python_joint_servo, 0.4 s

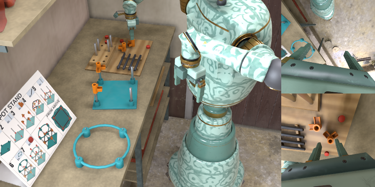R joints 85 107 -112 97 -109 69 -15, 217 -618 88, 1 1 -100, -25 -97 -1, 44. L joints 148 60 -120 131 155 -107 111, 312 252 379, 0 0 -100, -23 97 0, 110. Torso joints 415. Base. Camera 807 1109 1228, -26 -71 -66, -93 37 -4
right.servo_j([1.487, 1.869, -1.962, 1.696, -1.911, 1.207, -0.263])
right.gripper.move(0.044)
left.servo_j([2.575, 1.051, -2.088, 2.286, 2.698, -1.873, 1.938])
left.gripper.move(0.110)
torso.move(0.415)
base.move(0.000, 0.000, 0.000)

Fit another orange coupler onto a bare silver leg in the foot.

right.servo_j([1.481, 1.870, -1.984, 1.673, -1.892, 1.176, -0.278])
